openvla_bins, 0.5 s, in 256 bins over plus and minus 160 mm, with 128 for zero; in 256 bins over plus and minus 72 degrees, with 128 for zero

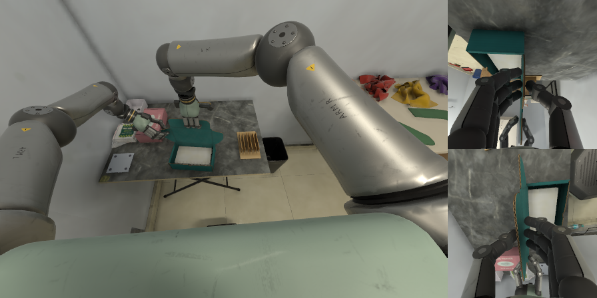R -131 -122 680, 1 42 91, -7 90 -42, 7, tips 0 -15 145, 23 12 146, 0 10 147, -23 12 146. L -304 -84 767, 71 41 58, 8 -86 51, 4, tips 0 15 145, 23 -10 146, 0 -8 147, -23 -6 147. Camera 753, 0 -54 -84

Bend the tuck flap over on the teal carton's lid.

128 135 129 140 129 128 3 128 126 128 128 123 128 128 126 128 128 124 128 128 128 128 128 128 128 0 128 119 124 128 132 126 128 132 126 128 132 126
